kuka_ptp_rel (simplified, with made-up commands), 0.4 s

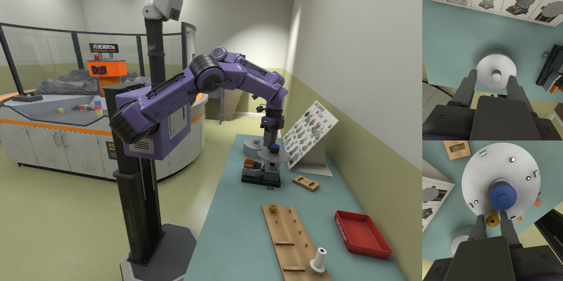R joints 129 -12 44 66 -5 -83 111, 524 66 152, 0 0 -100, -62 -79 0, 28. L joints 149 34 25 96 -20 -83 49, 520 281 181, 0 0 -100, -1 -100 0, 56. Torso joints 724. Base. Camera 466 -782 507, -22 89 -40, 97 24 2

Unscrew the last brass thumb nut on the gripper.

R: PTP_REL {A1 -0.11, A2 0.13, A3 0.24, A4 -0.06, A5 -0.25, A6 -0.11, A7 -0.77}
R: GRIP(0.4)
